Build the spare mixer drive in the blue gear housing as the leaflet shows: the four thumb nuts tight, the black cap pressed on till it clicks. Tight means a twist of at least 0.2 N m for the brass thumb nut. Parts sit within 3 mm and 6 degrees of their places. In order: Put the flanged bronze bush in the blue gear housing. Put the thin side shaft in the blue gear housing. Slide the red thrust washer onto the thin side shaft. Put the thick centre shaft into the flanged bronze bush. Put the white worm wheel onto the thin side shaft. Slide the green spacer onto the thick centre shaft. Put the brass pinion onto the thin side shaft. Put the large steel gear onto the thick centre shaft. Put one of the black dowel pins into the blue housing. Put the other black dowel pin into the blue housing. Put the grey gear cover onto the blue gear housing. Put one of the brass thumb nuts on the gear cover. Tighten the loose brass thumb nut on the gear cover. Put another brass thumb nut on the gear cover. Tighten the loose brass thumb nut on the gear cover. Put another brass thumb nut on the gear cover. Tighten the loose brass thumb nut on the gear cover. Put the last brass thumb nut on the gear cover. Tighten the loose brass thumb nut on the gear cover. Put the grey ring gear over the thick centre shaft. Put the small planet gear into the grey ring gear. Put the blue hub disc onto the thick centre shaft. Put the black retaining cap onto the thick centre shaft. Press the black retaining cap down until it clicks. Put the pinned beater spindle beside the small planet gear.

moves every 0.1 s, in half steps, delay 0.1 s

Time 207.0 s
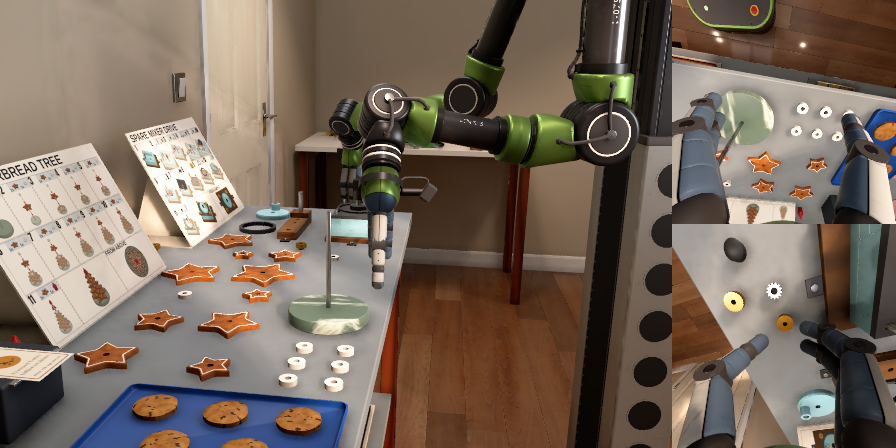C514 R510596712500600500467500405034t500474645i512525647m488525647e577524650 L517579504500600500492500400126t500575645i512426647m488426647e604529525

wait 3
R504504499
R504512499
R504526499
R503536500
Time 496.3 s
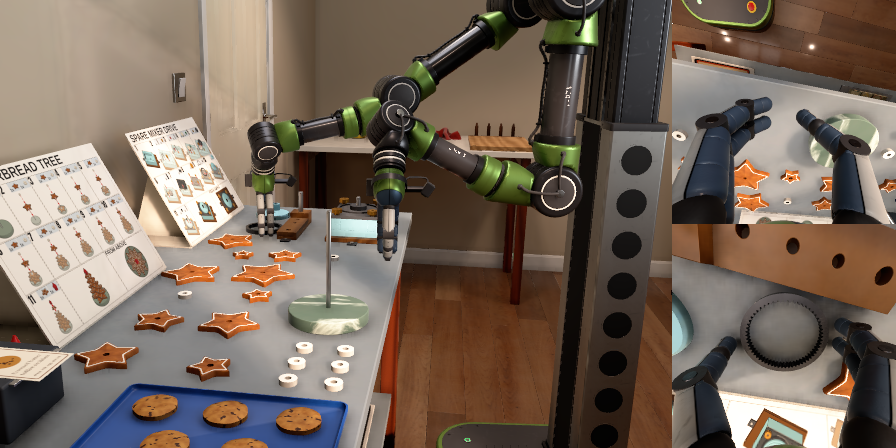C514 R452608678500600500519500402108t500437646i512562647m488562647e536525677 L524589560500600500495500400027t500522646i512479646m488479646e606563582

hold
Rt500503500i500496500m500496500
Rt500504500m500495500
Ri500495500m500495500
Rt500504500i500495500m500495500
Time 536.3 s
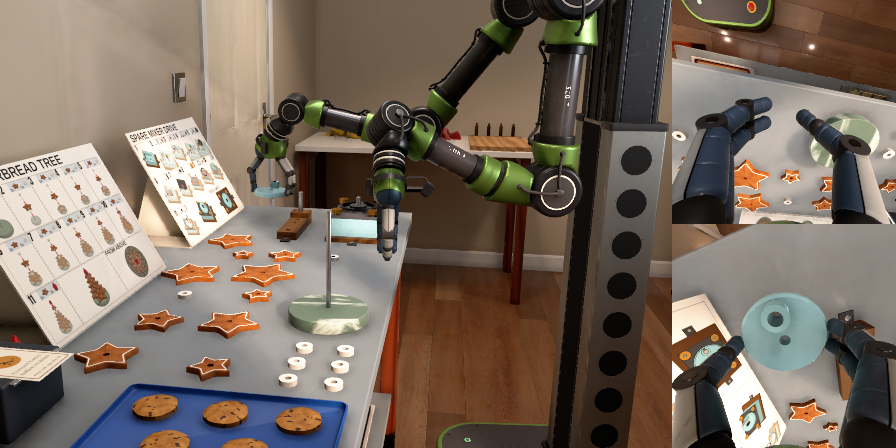C514 R454590715500600500593501464089t500447646i512553647m488553647e556545699 L524589560500600500495500400027t500522646i512479646m488479646e606563582

R594436431499498498500
R610446420
R619458412
R624466410500498497500
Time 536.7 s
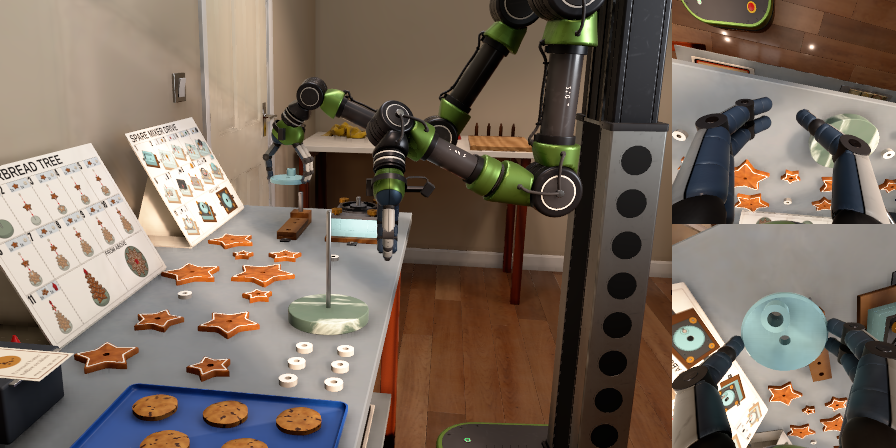C514 R466581706499600500594501465089t500447646i512553647m488553647e565552695 L524589560500600500495500400027t500522646i512479646m488479646e606563582

R625476409500496497500
R627482408
R627488408499496498500
R625492409
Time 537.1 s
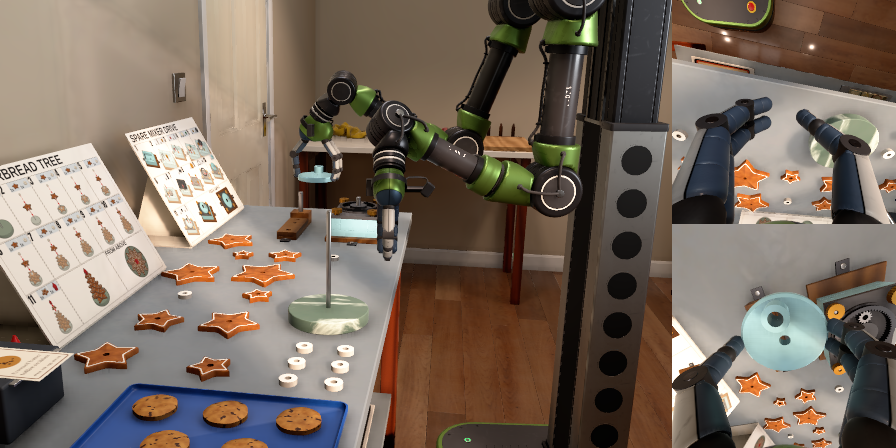C514 R488576690500600500594501466089t500447646i512553647m488553647e580558691 L524589560500600500495500400027t500522646i512479646m488479646e606563582

R619500414
R610506422500498497500
R589516438
R565524453
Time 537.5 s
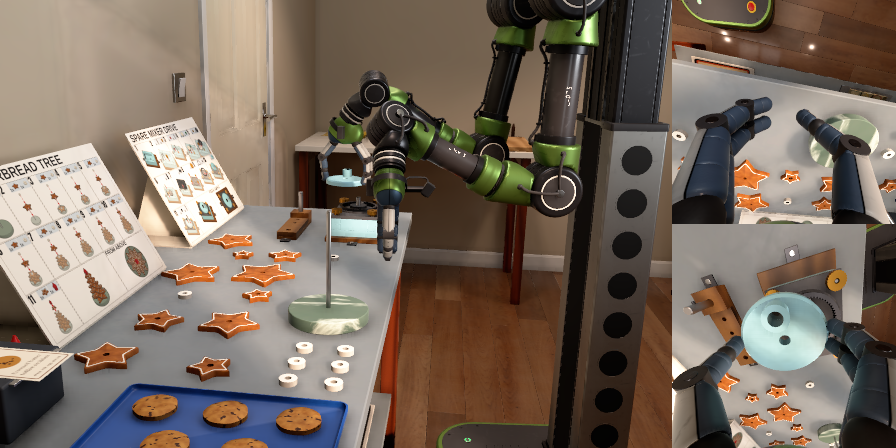C514 R506576676500600500595500468089t500447646i512553647m488553647e595562689 L524589560500600500495500400027t500522646i512479646m488479646e606563582

R540528473500498500500
R521528487
R509520495
R504512499
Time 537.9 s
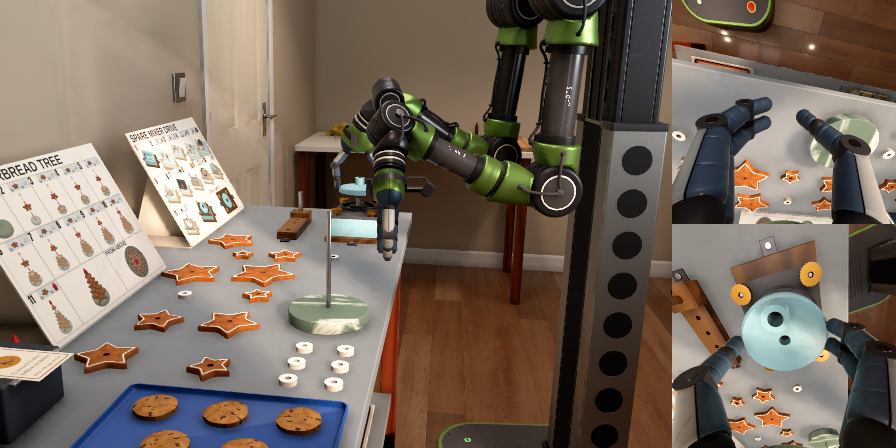C514 R513580672500600501595500468089t500447646i512553647m488553647e603563690 L524589560500600500495500400027t500522646i512479646m488479646e606563582

hold
R503502500
hold
hold
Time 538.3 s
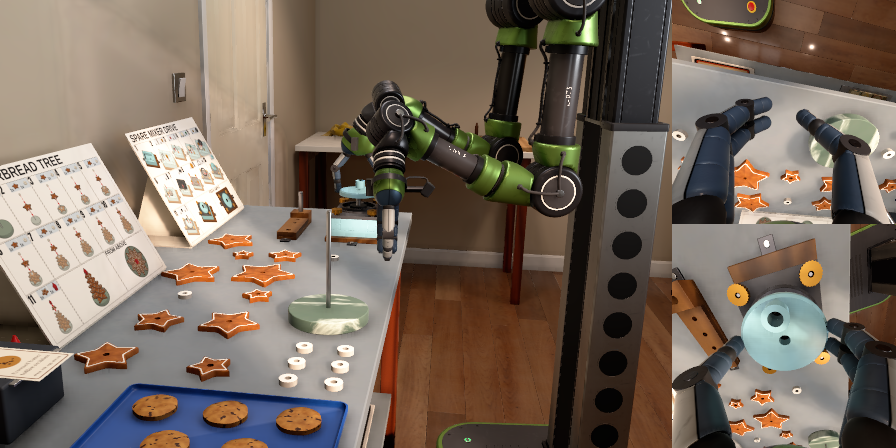C514 R513582672500600500595500468089t500447646i512553647m488553647e604563690 L524589560500600500495500400027t500522646i512479646m488479646e606563582

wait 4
R503500500
R503502500
R503504500
R501504502
R501504502
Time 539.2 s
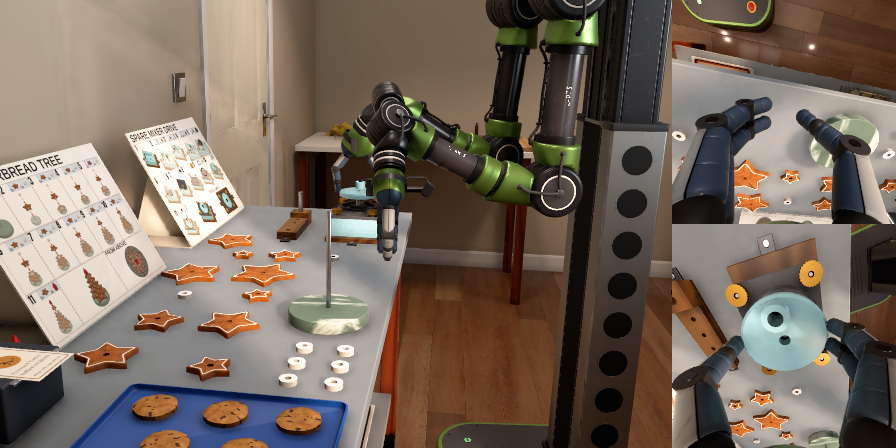C514 R513583672500600500595500468089t500447646i512553647m488553647e604563691 L524589560500600500495500400027t500522646i512479646m488479646e606563582

R501504502
hold
R503502500
hold
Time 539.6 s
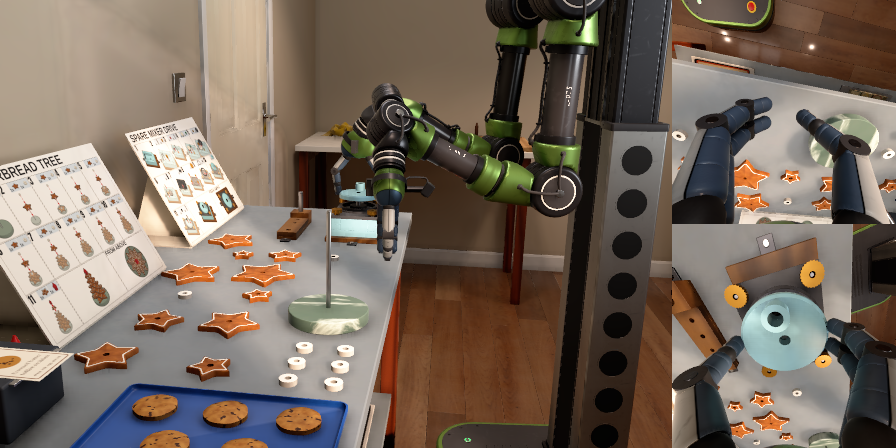C514 R513584672500600500595500468089t500447646i512553647m488553647e605563691 L524589560500600500495500400027t500522646i512479646m488479646e606563582

hold
hold
R503500500
R503504500
R503510500
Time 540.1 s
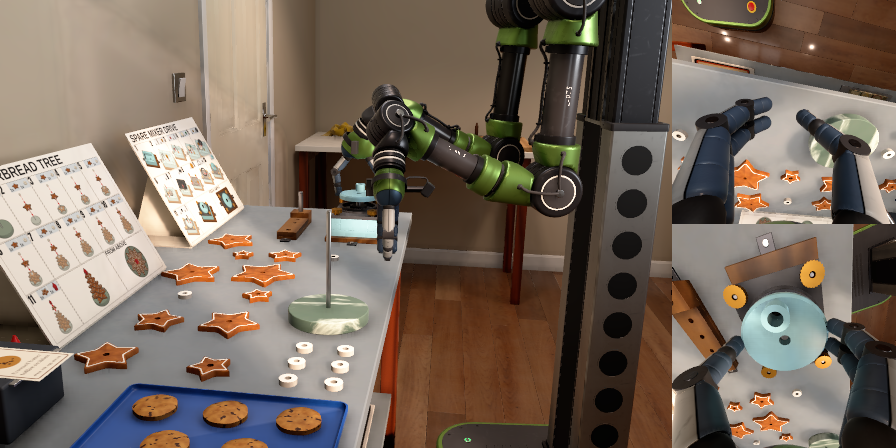C514 R513584672500600500595500468089t500447646i512553647m488553647e605563691 L524589560500600500495500400027t500522646i512479646m488479646e606563582

R500516500i500490500m500490500
R500516500
R501516502
R503510500
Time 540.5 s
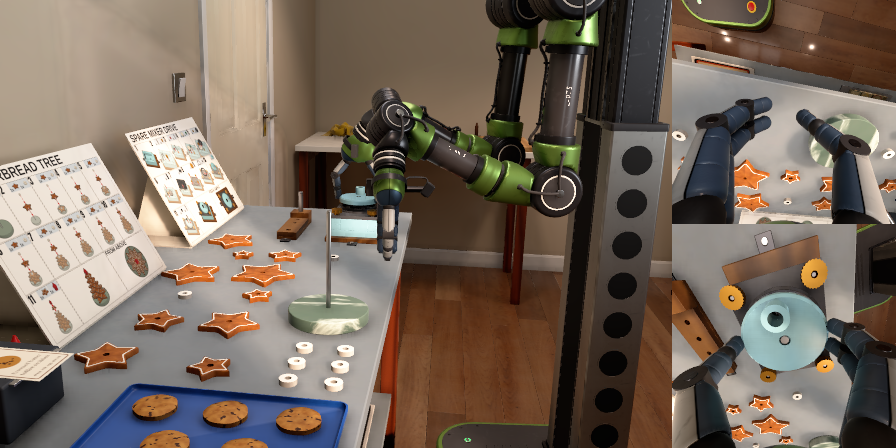C514 R513587672500600501595500469089t500447646i512553647m488553647e606563691 L524589560500600500495500400027t500522646i512479646m488479646e606563582

R503508500
hold
hold
hold
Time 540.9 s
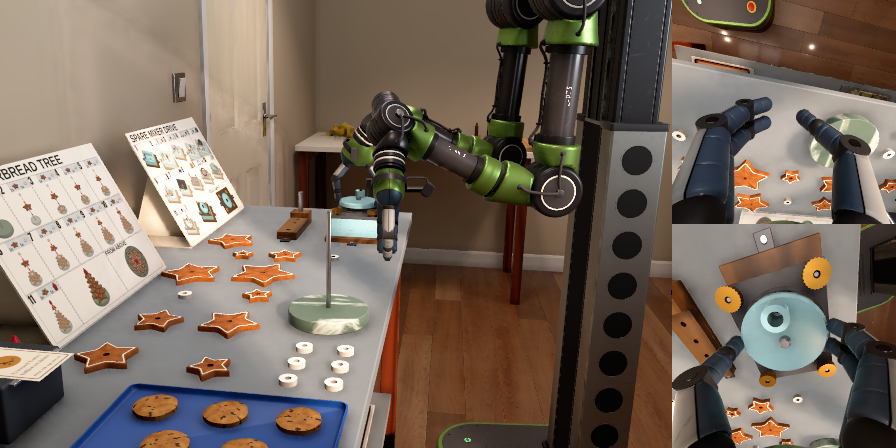C514 R513589672500600500595500468089t500447646i512553647m488553647e607563691 L524589560500600500495500400027t500522646i512479646m488479646e606563582

hold
Rt500506500i500495500m500495500
Rt500501500i500500501m500500501
Rt500499500i500501500m500501500
Rt500497500i500503500m500503500
Rt500496500i500503500m500503500
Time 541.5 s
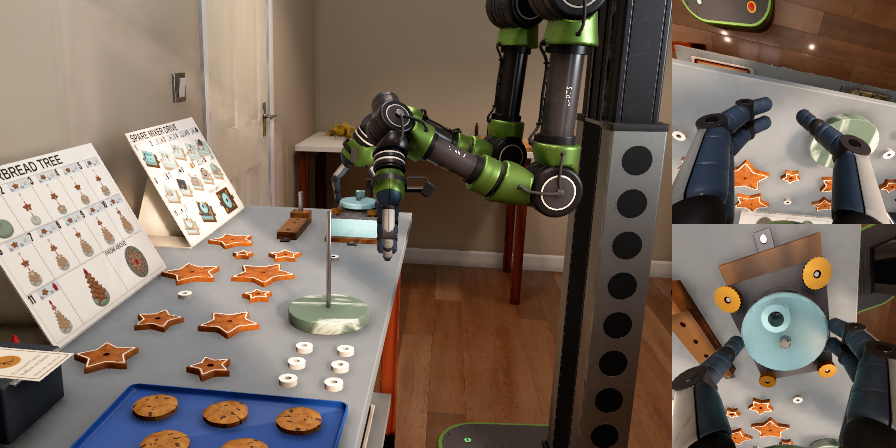C514 R513589672500600500595500468091t500446645i512555647m488554647e607563691 L524589560500600500495500400027t500522646i512479646m488479646e606563582

Ri500503500m500503500
Rt500497500i500501500
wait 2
R503494500
R503484500
R503472500
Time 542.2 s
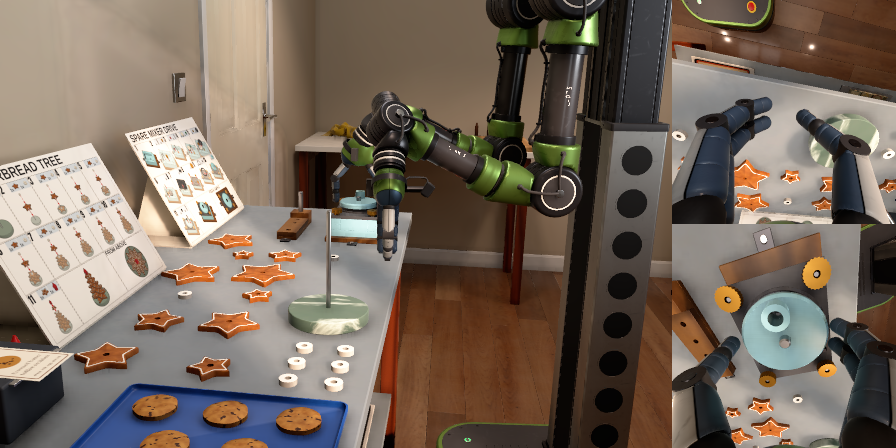C514 R513589672500600500595500468099t500441645i512558647m488558647e606563691 L524589560500600500495500400027t500522646i512479646m488479646e606563582

R501464502
R500462500
R501468502
R503476500
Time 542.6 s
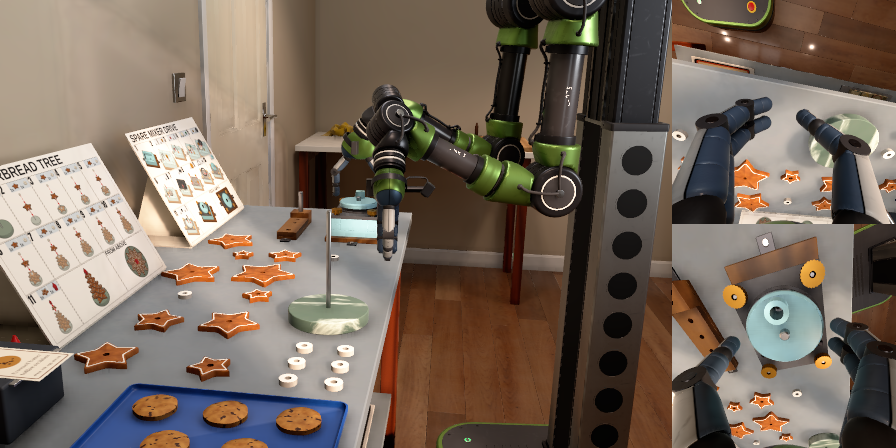C514 R513584672500600500595500468099t500441645i512558647m488558647e605563691 L524589560500600500495500400027t500522646i512479646m488479646e606563582

R503486500
hold
hold
hold
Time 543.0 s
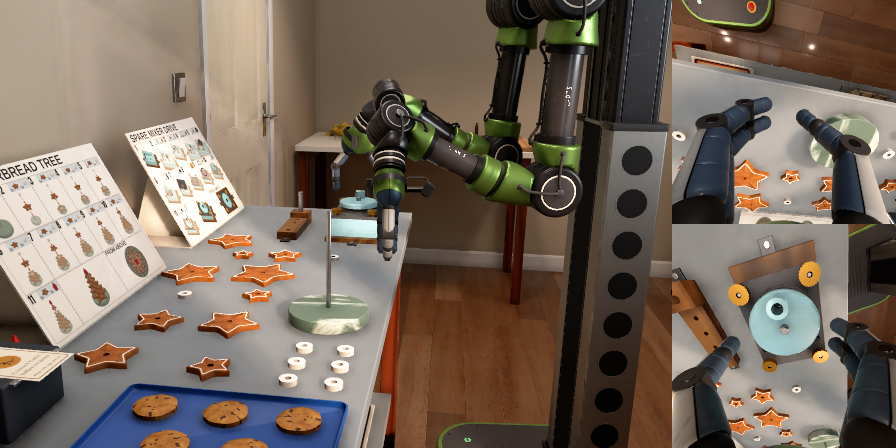C514 R513581672500600500595500468099t500441645i512558647m488558647e604563690 L524589560500600500495500400027t500522646i512479646m488479646e606563582

R504494505500502500500t500504500i500497500m500496500
R506490510t500512500i500489500m500488500
R513488524500504500500t500512500i500489500
R522488537500506500500t500512500i500489500m500488500
R529492552500508500500t500512500i500488500m500488500
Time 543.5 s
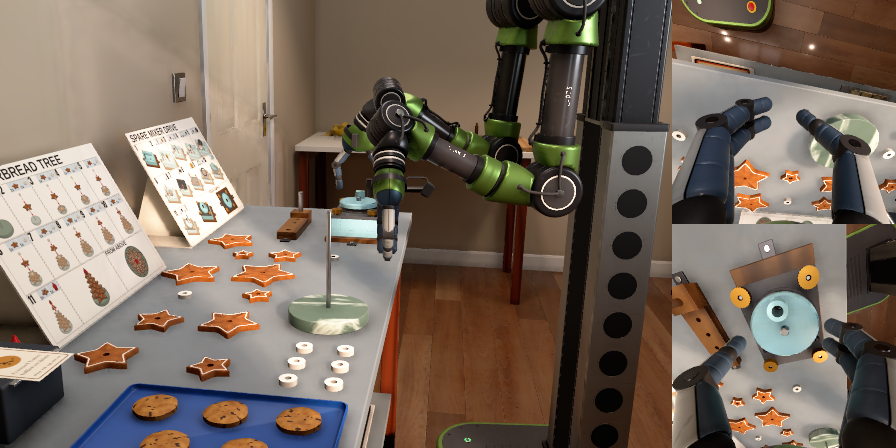C514 R513580672500600500595500468085t500448646i512551647m488551647e604563690 L524589560500600500495500400027t500522646i512479646m488479646e606563582

R536496562500510500500t500512500i500488500m500488500
R538500571500514500500t500512500i500488500m500488500
R542504575500516500500t500512500i500488500m500488500
R542510578500518500500t500511500i500488500m500488500
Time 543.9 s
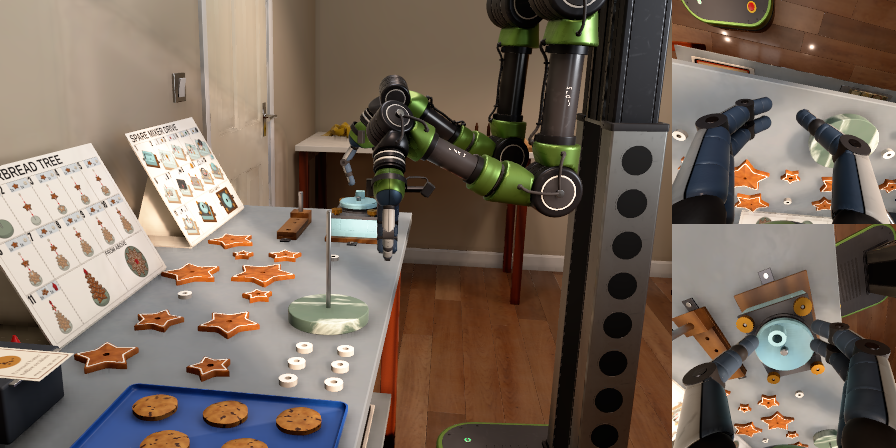C514 R518579682500600500593500462054t500465646i512536647m488535647e609563692 L524589560500600500495500400027t500522646i512479646m488479646e606563582

R542512578500518500500t500505499i500495499m500496499
R542516578500520500500t500503500i500497500m500497500
R542518578500520500500t500505499i500496499m500496499
R543524577502520499500t500512497i500491498m500490498
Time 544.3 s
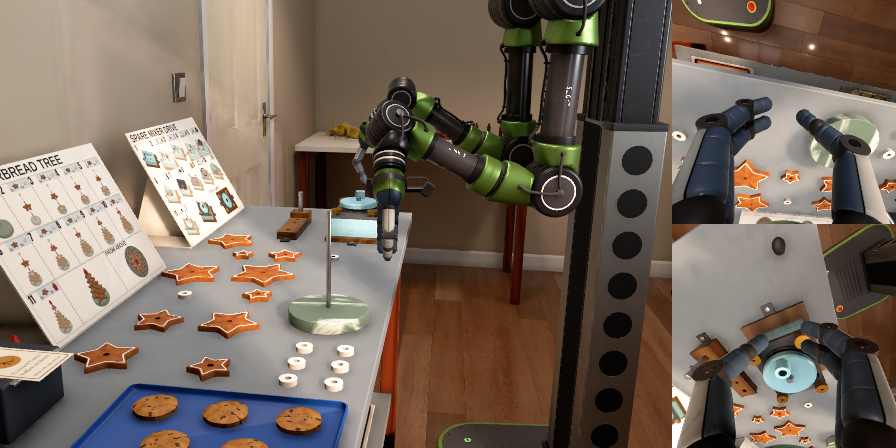C514 R524581693500600499589500454035t500474645i512526646m488526646e618563693 L524589560500600500495500400027t500522646i512479646m488479646e605563582

R542530575503518500500t500502500i500498500m500498500
R541536571503518500500t500497501
R537544566501516502500t500494502
R532550555500514500500
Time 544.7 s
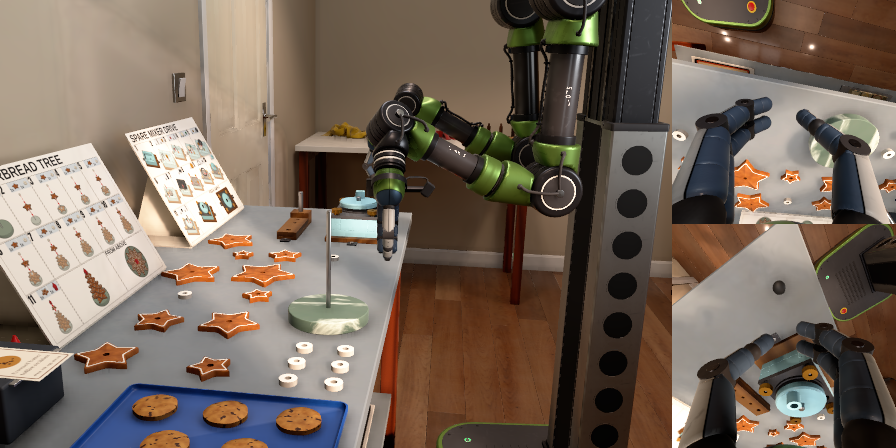C514 R531586707500600500583500444026t500479645i512522646m488521646e625562692 L524589560500600500495500400027t500522646i512479646m488479646e605563582

R524554543500512500500
R517552528
R509544516503506500500m500501500
R507534508
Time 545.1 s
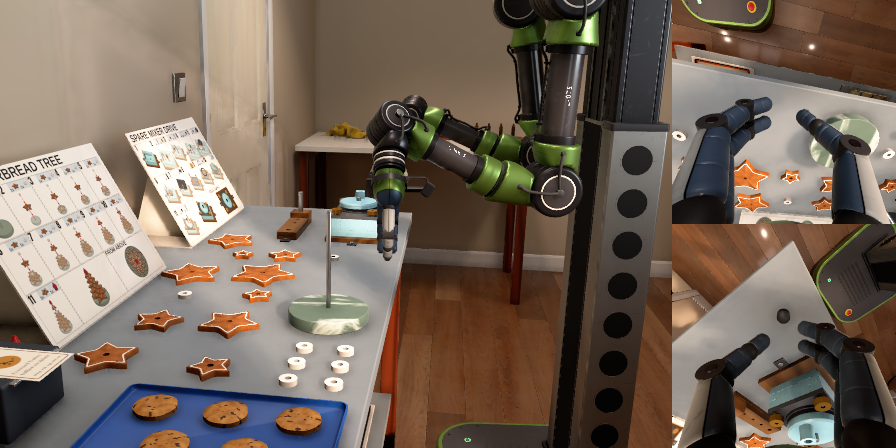C514 R535594715500600499579499438030t500476646i512523646m488523646e630561689 L524589560500600500495500400027t500522646i512479646m488479646e605563582

R504524502
R503514500
R503508500
hold
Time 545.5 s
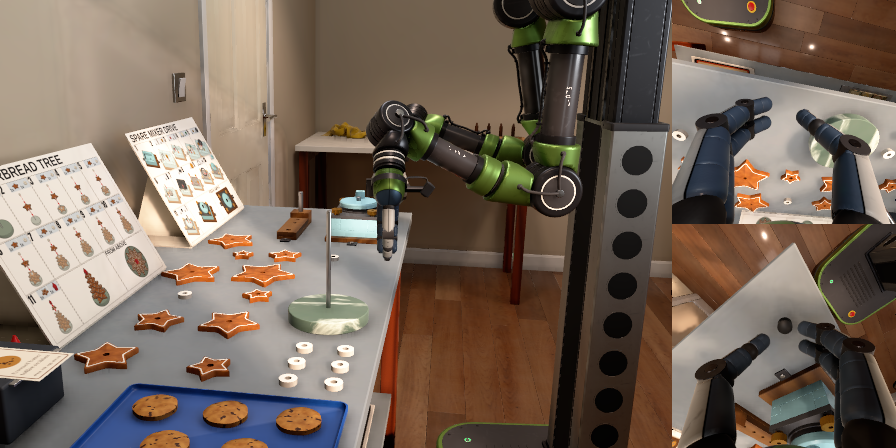C514 R535599716500600500578500437031t500476646i512523646m488523646e632561688 L524589560500600500495500400027t500522646i512479646m488479646e605563582

hold
hold
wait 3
R500508500
R500516500498500501500
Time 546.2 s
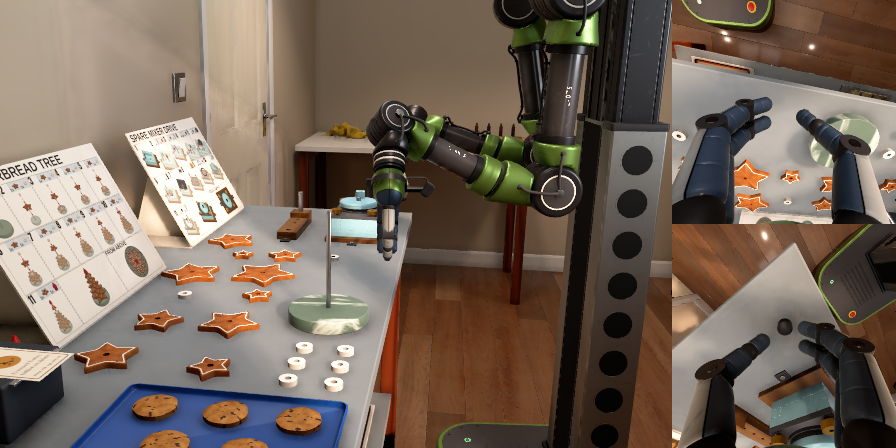C514 R535599716500600500578500437031t500476646i512523646m488524646e632561688 L524589560500600500495500400027t500522646i512479646m488479646e605563582

R500528500
R501536502
R503534500
R503528500
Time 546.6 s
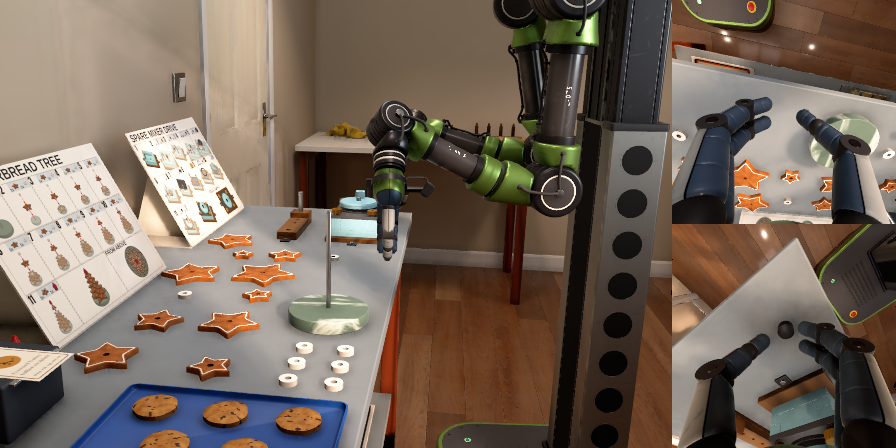C514 R535602716500600500578500437031t500476646i512523646m488524646e633561688 L524589560500600500495500400027t500522646i512479646m488479646e605563582

R503516500
R503510500
hold
hold
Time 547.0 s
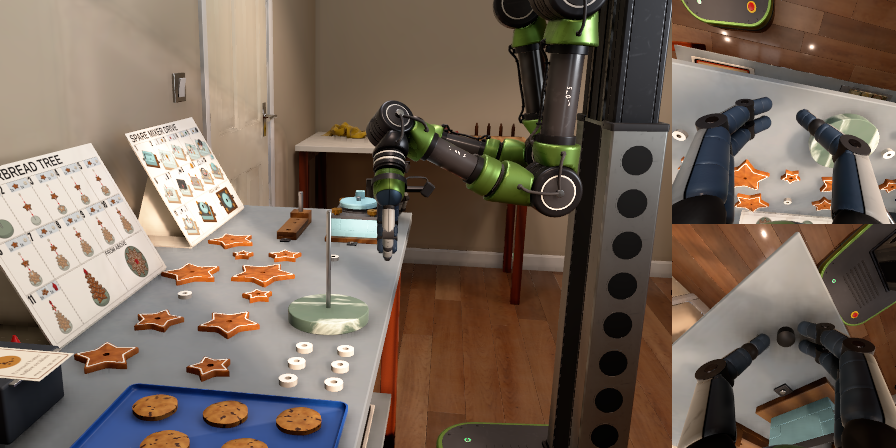C514 R535607716500600500578500437031t500476646i512523646m488524646e633560688 L524589560500600500495500400027t500522646i512479646m488479646e605563582

hold
Rt500505500i500496500m500496500
hold
Rt500505500i500495500m500496500
Rt500505500i500495500m500496500
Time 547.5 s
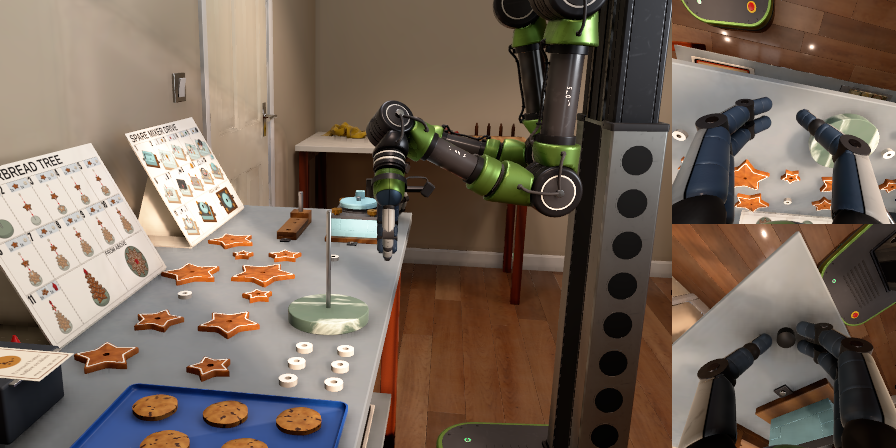C514 R535607716500600500578500437025t500479646i512521646m488521646e633560688 L524589560500600500495500400027t500522646i512479646m488479646e605563582

Rt500505500i500495500m500496500
Rt500505500i500495500m500496500
Rt500505500i500495500m500496500
Rt500501500i500499500m500495500
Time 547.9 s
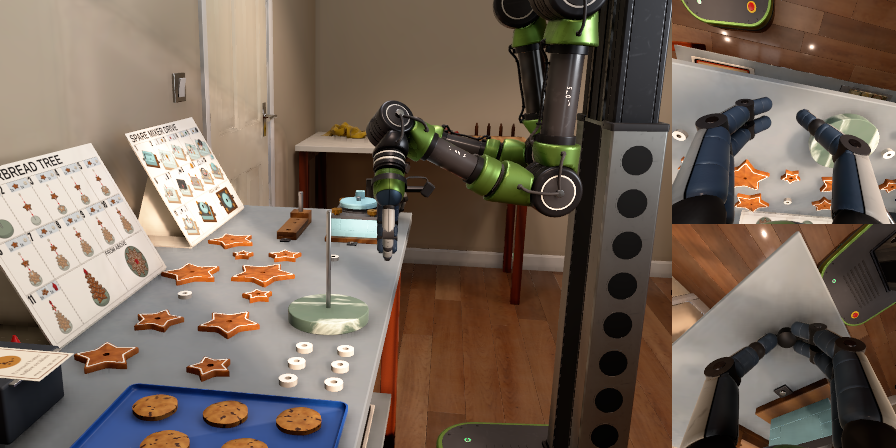C514 R535607716500600500578500437014t500485646i512515647m488517647e633560688 L524589560500600500495500400027t500522646i512479646m488479646e605563582

Rt500503498i500498499m500498499
Rt500507497i500496498m500497498
Rt500509497i500494498m500496498
Rt500506498i500495499
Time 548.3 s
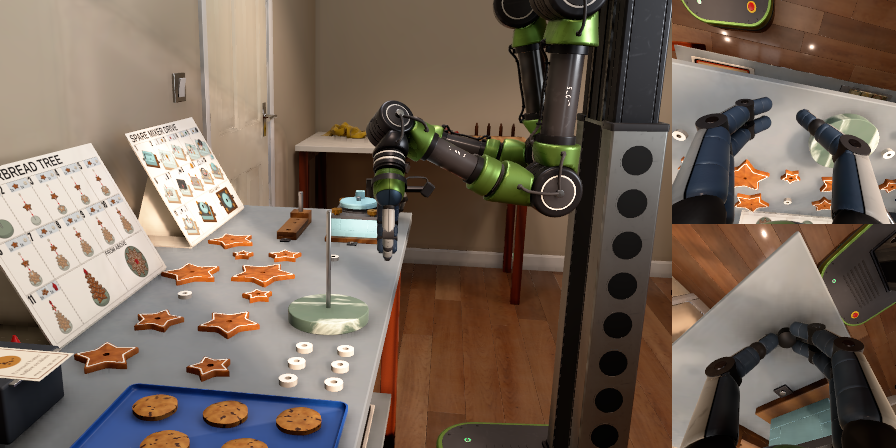C514 R535607716500600500578500437012t500486645i512515647m488516646e633560688 L524589560500600500495500400027t500522646i512479646m488479646e605563582

Ri500495498
R502498499
R502496499
R502492499
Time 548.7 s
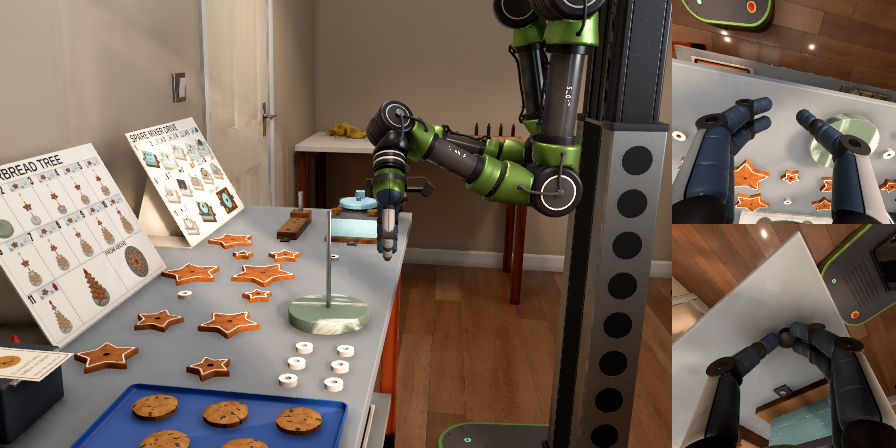C514 R535607716500600500578500437012t500486645i512515646m488516646e633560688 L524589560500600500495500400027t500522646i512479646m488479646e605563582

R501486502
R501480502t500506497m500495498
R503474500i500494498
R503470500
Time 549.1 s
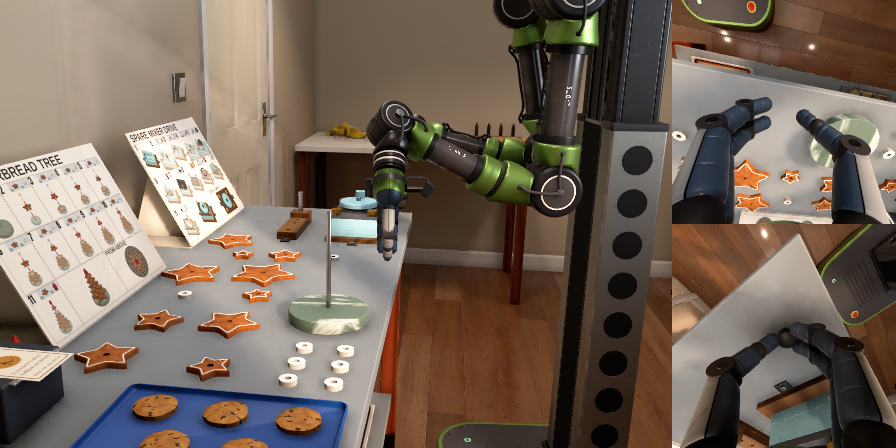C514 R535605716500600500578500437012t500486645i512515646m488516646e633560688 L524589560500600500495500400027t500522646i512479646m488479646e605563582

R502468499
R502468499m500494498
R502470499t500507498
R503474500
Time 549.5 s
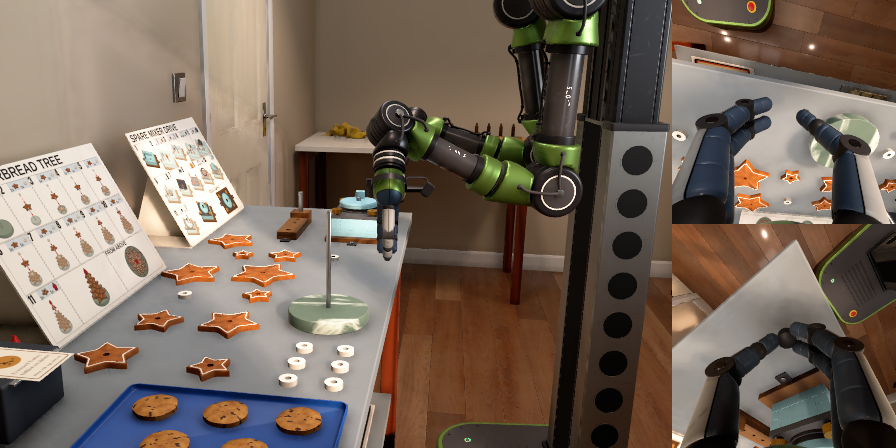C514 R535600716500600500578500437012t500486645i512515646m488516646e632561688 L524589560500600500495500400027t500522646i512479646m488479646e605563582

R503482500i500493498
R501488502
hold
hold
